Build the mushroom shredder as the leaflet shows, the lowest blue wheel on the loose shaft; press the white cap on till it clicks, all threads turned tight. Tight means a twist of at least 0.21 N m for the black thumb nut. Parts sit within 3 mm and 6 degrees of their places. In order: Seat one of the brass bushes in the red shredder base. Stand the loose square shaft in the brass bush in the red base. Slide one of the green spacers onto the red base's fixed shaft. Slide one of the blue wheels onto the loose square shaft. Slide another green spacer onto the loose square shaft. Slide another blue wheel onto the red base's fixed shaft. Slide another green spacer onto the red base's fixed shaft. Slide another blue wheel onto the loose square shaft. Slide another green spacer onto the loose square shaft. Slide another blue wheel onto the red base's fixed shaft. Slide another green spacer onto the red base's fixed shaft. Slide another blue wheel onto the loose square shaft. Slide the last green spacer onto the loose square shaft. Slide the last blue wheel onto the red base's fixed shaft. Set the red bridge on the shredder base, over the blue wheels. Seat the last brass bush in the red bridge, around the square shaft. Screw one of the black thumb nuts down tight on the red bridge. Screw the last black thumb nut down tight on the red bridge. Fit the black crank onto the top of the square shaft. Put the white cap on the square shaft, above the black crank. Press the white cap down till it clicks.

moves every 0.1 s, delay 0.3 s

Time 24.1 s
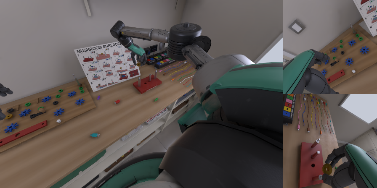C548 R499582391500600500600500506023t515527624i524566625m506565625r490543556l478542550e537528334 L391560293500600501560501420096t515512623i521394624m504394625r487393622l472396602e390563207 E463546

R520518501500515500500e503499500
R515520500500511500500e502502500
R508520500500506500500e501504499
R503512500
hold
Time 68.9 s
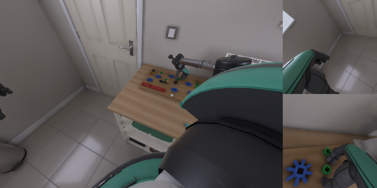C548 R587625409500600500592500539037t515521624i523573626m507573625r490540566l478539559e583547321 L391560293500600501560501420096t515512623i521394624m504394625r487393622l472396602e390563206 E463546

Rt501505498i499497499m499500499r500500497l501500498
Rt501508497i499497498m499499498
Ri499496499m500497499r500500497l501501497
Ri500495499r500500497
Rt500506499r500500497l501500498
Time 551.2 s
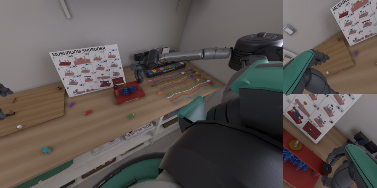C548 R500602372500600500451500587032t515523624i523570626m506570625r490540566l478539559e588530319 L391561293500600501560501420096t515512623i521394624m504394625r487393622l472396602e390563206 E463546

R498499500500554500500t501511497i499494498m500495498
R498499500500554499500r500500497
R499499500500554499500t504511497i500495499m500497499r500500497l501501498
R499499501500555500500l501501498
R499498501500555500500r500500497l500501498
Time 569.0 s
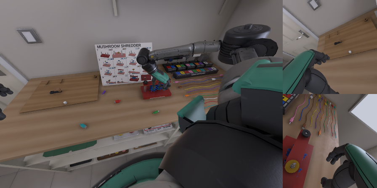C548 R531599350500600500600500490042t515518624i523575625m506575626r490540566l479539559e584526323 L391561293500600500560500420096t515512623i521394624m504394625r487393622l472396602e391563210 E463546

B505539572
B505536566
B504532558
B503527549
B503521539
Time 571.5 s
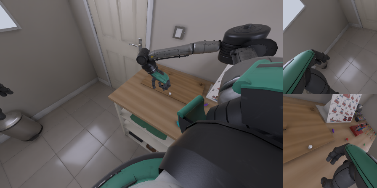C548 R531598350500600500600500490042t515518624i523575625m506575626r490540566l479539559e579526325 L391560293500600501560501420096t515512623i521394624m504394625r487393622l472396602e389563206 E463546

R506506519500490500500t500503500i500498500m500498499
R511509526500486500500t501514498i500493499m500493498r500501498l500501499
R513510531500483500500t500503500i500498500m500498500r499500500l500500501
R512510533501481500500t500498500i500501500m500501500l500500501
R511510534501481500500m500503501r500500501
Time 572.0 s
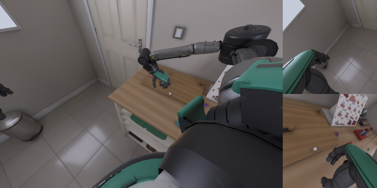C548 R533600356500600499600500500038t515520624i523574625m506573625r490540566l479539559e580526324 L391561293500600501560500420096t515512623i521394624m504394625r487393622l472396602e390563206 E463546

R511510534501481500500
R512510534501481500500
R512509534501481500500
R512509534501481500500
R512509534501481500500e505508496
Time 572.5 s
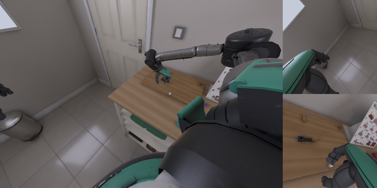C548 R539606374500600499594500535037t515521624i523573625m506573625r490540566l479539560e582528323 L391561293500600501560501420096t515512623i521394624m504394625r487393622l472396602e390563206 E463546

R512508534501481500500e505509497
R512507534501481500500
R512506534501481500500
R511509534501482501500
R510514531501483501500
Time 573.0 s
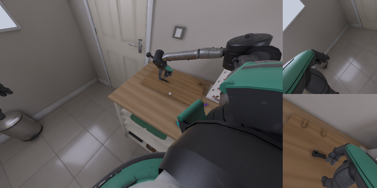C548 R545611392501600499576500565037t515521624i523573625m506573625r490540566l479539560e584531322 L391560293500600501560501420096t515512623i521394624m504394625r487393622l472396602e390563206 E463546

R507520521501488500500
R503522510501494500500
R500515504
hold
hold
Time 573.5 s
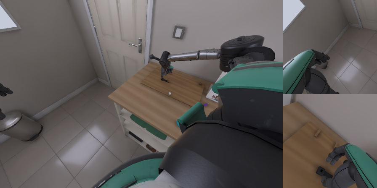C548 R550619407501600499555500584037t515521624i523573625m506573625r490540566l479539560e582533323 L391560293500600501560501420096t515512623i521394624m504394625r487393622l472396602e389563206 E463546

R500499499
hold
R499500499
R497501498500501500500
R498503497
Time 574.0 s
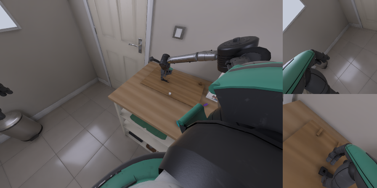C548 R550621407500600500554500584037t515521624i523573625m506573625r490540566l479539560e581534324 L391560293500600501560501420096t515512623i521394624m504394625r487393622l472396602e390563206 E463546

R499504498500501500500
R500504499
R500504500
R500505500
R500505500
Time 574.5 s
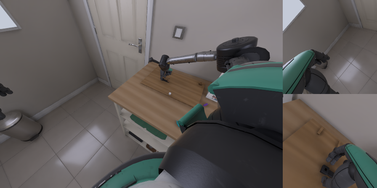C548 R550623406500600500555500583037t515521624i523573625m506573625r490540566l479539560e580534324 L391560293500600501560501420096t515512623i521394624m504394625r487393622l472396602e390563206 E463546

R500504500
R500504500
R500505500
R500505500
R500505500
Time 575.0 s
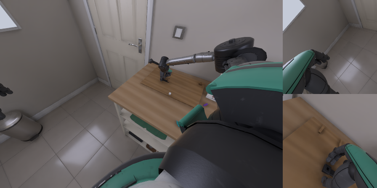C548 R550625406500600500555500583037t515521624i523573625m506573625r490540566l479539560e579535325 L391560293500600501560501420096t515512623i521394624m504394625r487393622l472396602e390563206 E463546

R500500499
Rt500500501
hold
hold
hold
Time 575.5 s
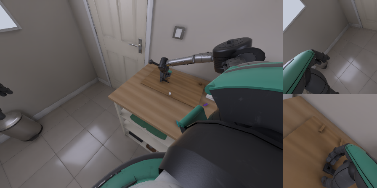C548 R550626406500600500555500583037t515521624i523573625m506573625r490540566l479539560e579536325 L391560293500600501560501420096t515512623i521394624m504394625r487393622l472396602e390563207 E463546

hold
R502500500
R504500500
hold
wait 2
Rt500507500i500495500m500494500
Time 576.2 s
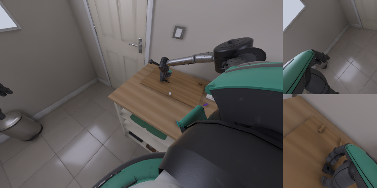C548 R550626406500600500555500583037t515520625i523573625m506573625r490540566l479539560e579535325 L391560293500600501560501420096t515512623i521394624m504394625r487393622l472396602e390563206 E463546

Rt500512500i500490500m500489500
Rt500513500i500489500m500488500
Ri500489500m500495500
Rt500500499i500495500m500500499
Rt500507497i500499499m500496498
Rt501516495i499497498m499492497r500500497l500501498
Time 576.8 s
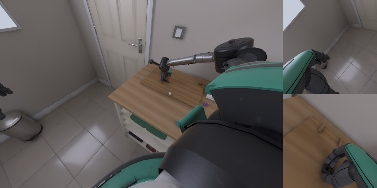C548 R550626406500600500555500583020t515529625i524564625m506564626r490540566l479539560e579535325 L391560293500600501560501420096t515512623i521394624m504394625r487393622l472396602e390563207 E463546

Rt502523493i498493497m499490497l501500497
Rt502522493i498491497m499490496r500500497l501500497
Rr500500497l501501497
Rm500489496r500500497l501500498
Rr500500497l500500498
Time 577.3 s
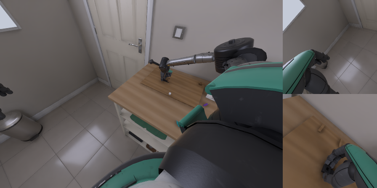C548 R550626406500600500555500583017t515531624i524563625m506563625r490540564l479539558e579535325 L391560293500600501560501420096t515512623i521394624m504394625r487393622l472396602e390563206 E463546

Rr500500497l500500498
R500493500
R501480500r500501497l500501498
R503465500500501501500
R505453500500502501500
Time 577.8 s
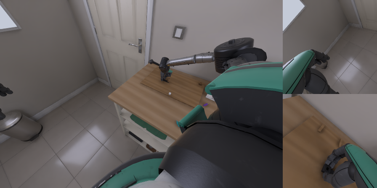C548 R550626406500600500555500583017t515531624i523563625m506563625r490540560l479540554e579535325 L391560293500600501560501420096t515512623i521394624m504394625r487393622l472396602e390563206 E463546

R508448500500503500500r499501499l500501499
R511447500499504500500
R513448500499505500500
R513449501499505500500m499489495r500502499
R512453501500504500500
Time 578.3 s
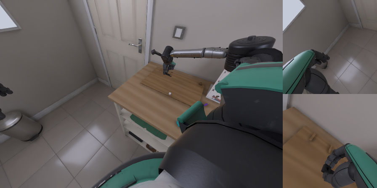C548 R553607407500600501558500582017t515531624i523563625m506563626r490541557l479541552e587532320 L391560293500600501560501420096t515512623i521394624m504394625r487393622l472396602e390563206 E463546

R509461500500503500500
R506474500500503500500
R503488500
hold
hold
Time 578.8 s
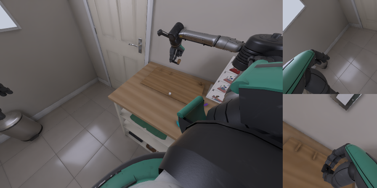C548 R559581407500600501564500577016t515531624i523563625m506562625r490543556l478541551e591529317 L391560293500600501560500420096t515512623i521394624m504394625r487393622l472396602e390563206 E463546

hold
hold
Rt501520493 B500500498
B502501492
R500500500 B505503482
B507505472
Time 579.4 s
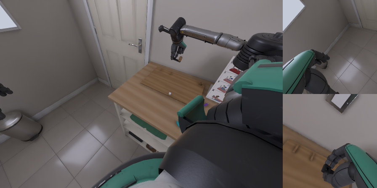C548 R560578407500600501565500576016t515531624i523563625m506562625r490543556l478541551e591529317 L391560293500600501560501420096t515512623i521394624m504394625r487393622l472396602e390563206 E463546

B509506464
B511508456
B513509448
B514510441
B516510435
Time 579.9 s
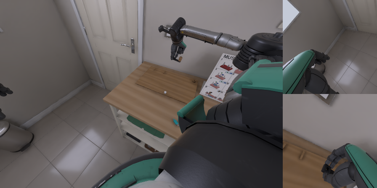C548 R560578407500600501565500576016t515531624i523563625m506562625r490543556l478541551e590529318 L391560293500600501560501420096t515512623i521394624m504394625r487393622l472396602e391563204 E463546

B517511429
B519512425
Rt500520494 B519512422
B520512420
B520513419
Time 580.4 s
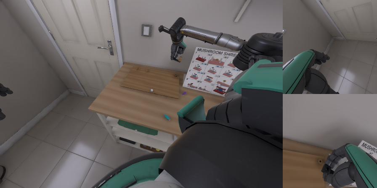C548 R560578407500600501565500576016t515531624i523563625m506562625r490543556l478541551e589529319 L391560293500600501560501420096t515512623i521394624m504394625r487393622l472396602e391563203 E463546

B520513419
B520512420
B520512423
B518512426
B517511430
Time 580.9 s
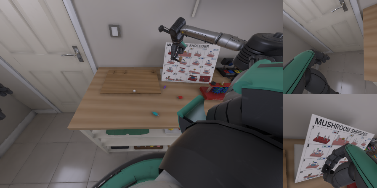C548 R560578407500600501565500576016t515531625i523563625m506562625r490543556l478541551e590529319 L391560293500600501560500420096t515512623i521394624m504394625r487393622l472396602e391563203 E463546

B516510436
B514509442
B512508449
B510507457
B508506466
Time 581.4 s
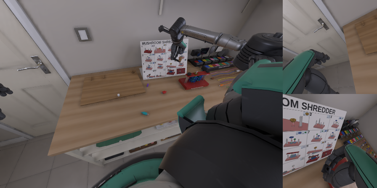C548 R560578407500600501565500576016t515531625i523563625m506562625r490543556l478541551e590529318 L391560293500600501560500420096t515512623i521394624m504394625r487393622l472396602e391563204 E463546

B506505475
B504503484
B502501493
hold
Rm500488494
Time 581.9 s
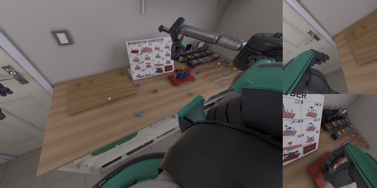C548 R560578407500600501565500576016t515531625i523563625m506562625r490543556l478541551e591529317 L391560293500600500560500420096t515512623i521394624m504394625r487393622l472396602e390563206 E463546

hold
hold
hold
R511505501500504500500
R524512503500509500500
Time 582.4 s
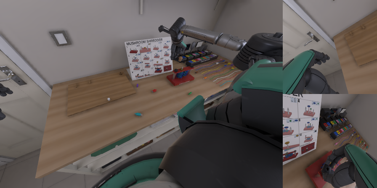C548 R560578407500600501565500576016t515531625i523562625m506562625r490543556l478541551e591529317 L391560293500600501560501420096t515512623i521394624m504394625r487393622l472396602e389563206 E463546

R535517505499513500500
R541519506499516500500
R543519506500517500500
R540518505500515499500
R528518503500510499500
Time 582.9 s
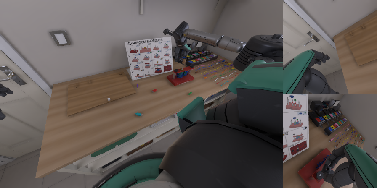C548 R571583409500600500576500565016t515530625i523562625m506562625r490543556l478541551e591530316 L391560293500600501560501420096t515512623i521394624m504394625r487393622l472396602e390563206 E463546

R514518502501506500500
R506512501
hold
hold
hold
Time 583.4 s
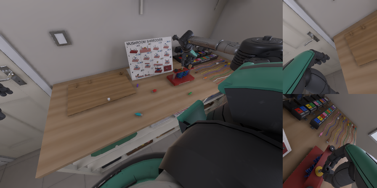C548 R586594411500600500587500549016t515530625i523562625m506562625r490543556l478541551e590531317 L391560293500600501560501420096t515512623i521394624m504394625r487393622l472396602e390563206 E463546

hold
R499501500500499500500
R499501500499498500500
R499501500499498499500
R499501501500498499500
R499503501
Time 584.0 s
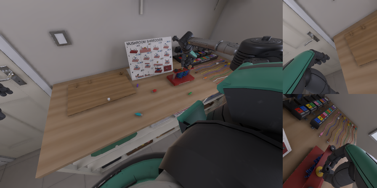C548 R586594411500600500587500550016t515530625i523562625m506562625r490543556l478541551e590532318 L391560293500600501560501420096t515512623i521394624m504394625r487393622l472396602e390563206 E463546

R500504500500499500500
R500505500
R500505500
R500505500
R500505500
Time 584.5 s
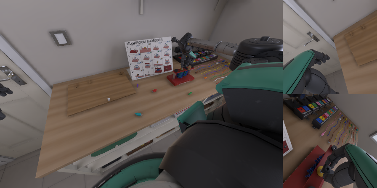C548 R586596411501600500585500552016t515530625i523562625m506562625r490543556l478541551e590532318 L391560293500600501560501420096t515512623i521394624m504394625r487393622l472396602e390563206 E463546

R500505500
R500505500
R500505499
R500506499
R500506500
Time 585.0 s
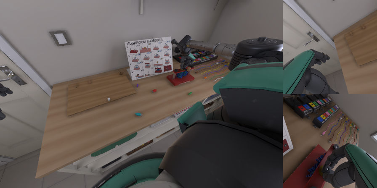C548 R586599411501600500585500552016t515530625i523562625m506562625r490543556l478541551e589532318 L391560293500600501560501420096t515512623i521394624m504394625r487393622l472396602e390563206 E463546

R500505500
R500505500
R500506500
R500500500
hold
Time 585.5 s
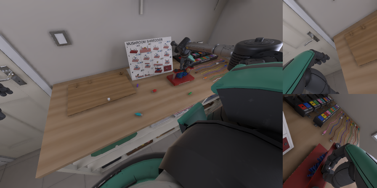C548 R586601411501600500585500552016t514530625i523562625m506562625r490543556l478541551e589533319 L391560293500600501560501420096t515512623i521394624m504394625r487393622l472396602e390563207 E463546

hold
hold
hold
R500500500500506500500
R500500500500513500500
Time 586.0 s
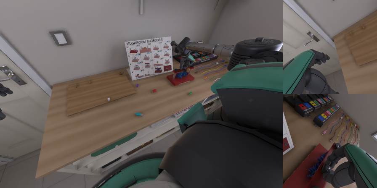C548 R586601411501600500585500552016t514530625i523562625m506562625r490543556l478541551e589533319 L391560293500600501560501420096t515512623i521394624m504394625r487393622l472396602e390563206 E463546

R499500500500515500500
R499500500500514500500
R499500500500509500500
R500500500500502500500t502520493
R500500500500493500500
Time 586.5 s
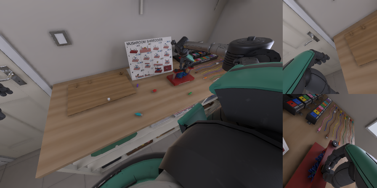C548 R586601411501600500593499536016t514530625i523562625m506562625r490543556l478541551e585533321 L391560293500600501560501420096t515512623i521394624m504394625r487393622l472396602e390563206 E463546

R500500500500487500500
R500500500500490500500
hold
hold
R500499500t501515496i500493498m500492497
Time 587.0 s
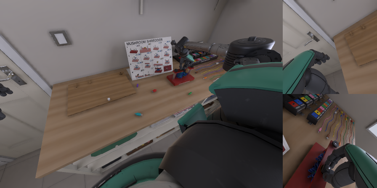C548 R586601411501600500591500542016t515530625i523562625m506562625r490543556l478541551e585533321 L391560293500600501560501420096t515512623i521394624m504394625r487393622l472396602e390563206 E463546

Rt500505499i500498499m500497499
R500497500t500499500i500501500m500501500
R500495500t500499500i499502500
R499486499t500499500i499502500m500502500
R494479497t500498500i500502500m500502500
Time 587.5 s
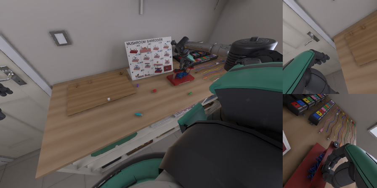C548 R586601411501600500590500543018t515529625i524563625m506563625r490543556l478541551e586533320 L391560293500600501560501420096t515512623i521394624m504394625r487393622l472396602e390563206 E463546

R479482490500499501500t500494500i500505500m500505500r500499501l500499501
R463490483500497501500t500492499i501508500m500508500r500500503l500499504
R455499480500497500500r500499504l500499503
R453506480499498499500r500497505l501499506
R452509480499497500500r500498506
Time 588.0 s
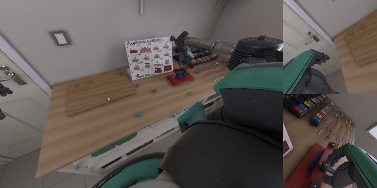C548 R580594408500600500590500544028t515525625i523568625m506567625r490543557l478541552e588532319 L391560293500600501560501420096t515512623i521394624m504394625r487393622l472396602e390563206 E463546

R452510479499497500500l501499504
R452509479500497500500r500500502e488497509
R452509479500497500500r500500502e485495510
R452508479
R452509479499498500500
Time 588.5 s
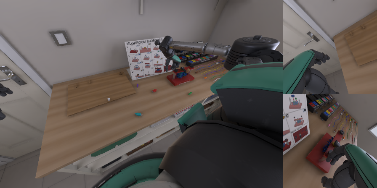C548 R554597397500600500587500549037t514520624i524573625m506573625r490540564l479539559e586532320 L391560293500600501560500420096t515512623i521394624m504394625r487393622l472396602e390563206 E463546

R452509479499497500500
R452509479500497501500
R452508479500497500500
R452508479500497500500
R452508479499497500500
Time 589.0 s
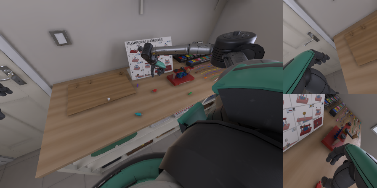C548 R528602386500600500585500553038t514520624i524573625m506573625r490540566l479539559e576531327 L391560293500600501560501420096t515512623i521394624m504394625r487393622l472396602e390563206 E463546

R452508479499497501500
R452508479500497501500
R452507478500497500500
R452507478500497500500
R452506478500497500500e459503500
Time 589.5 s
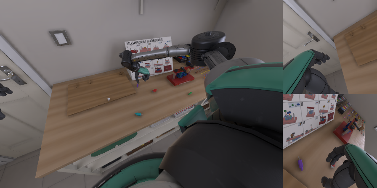C548 R501607375500600500582500558038t514520624i524573625m506573625r490540566l479539559e559533332 L391560293500600501560501420096t515512623i521394624m504394625r487393622l472396602e390563206 E463546

R452505478500497500500e458503497
R452504479500497500500e457504495
R452504478500497501500
R452504478500497501500
R453504480500498501500
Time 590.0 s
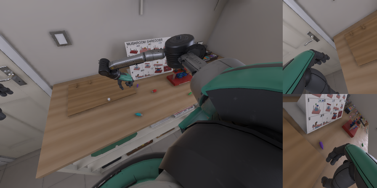C548 R475611363501600500578499562038t515520624i524573625m506573625r490540566l479539559e536536333 L391561293500600501560501420096t515512623i521394624m504394625r487393622l472396602e390563206 E463546

R459510481500498500500
R473516487500498500500
R487520494
R496514499
hold
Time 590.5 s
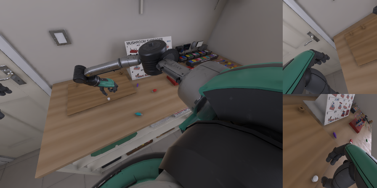C548 R451614352501600500576500566038t515520624i524573625m506573625r490540566l479539559e513539327 L391560293500600501560501420096t515512623i521394624m504394625r487393622l472396602e390563207 E463546

hold
R501499500
Rt500502500i500499500m500498500
R500502499t501502500i500500501m500499500
R499504499t501508499i500497500m500496499r500500499l500500499
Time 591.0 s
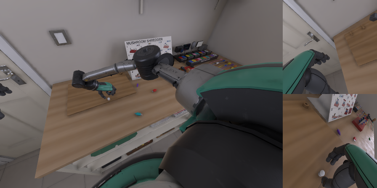C548 R449619352500600500575500566038t515520624i524573625m506573625r490540566l479539559e508542324 L391560293500600501560501420096t515512623i521394624m504394625r487393622l472396602e390563207 E463546

R498504498t500502500m500498500r500500501l500500501
R498504498t500505499i500496499m500497499r500500499l500500499
R499504498t500498501i500499500m500500501r500500501l500500501
R499505498t500504500i500498500m500498500r500500499l500500499
R499505499t500498501i500501501m500501501r500500501l500500501
R500505500
